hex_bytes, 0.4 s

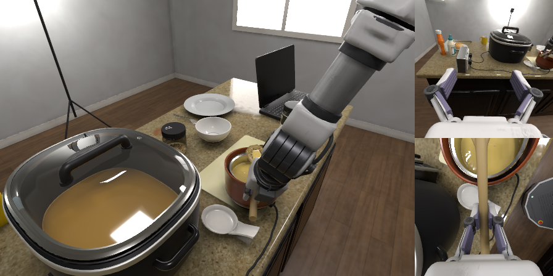R 105 436 407, -12 91 41, 96 21 -19, 13. L 97 312 -242, -73 7 68, 68 -7 73, 96. Camera 587, 0 55 83, 100 1 0

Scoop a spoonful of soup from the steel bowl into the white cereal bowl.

7EB7FA7F97FF8077FFFFF7FA7E67FE800800800000
